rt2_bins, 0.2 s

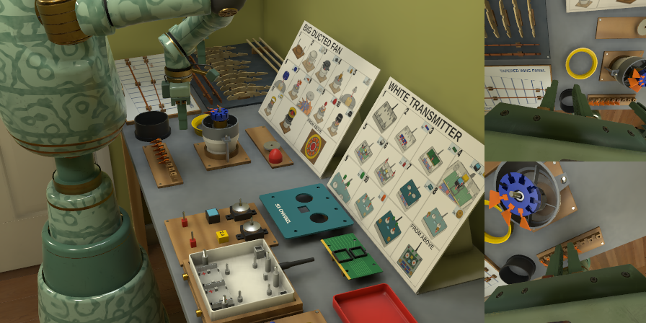R 280 -79 118, -1 -1 -100, -22 -97 1, 10. L 392 150 195, 0 -1 -100, -24 -97 1, 28. Base. Camera 1 -1579 859, 24 84 -49, 95 -29 -3

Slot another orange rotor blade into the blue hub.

0 107 123 100 128 128 153 231 128 128 128 128 128 128 189 128 128 128
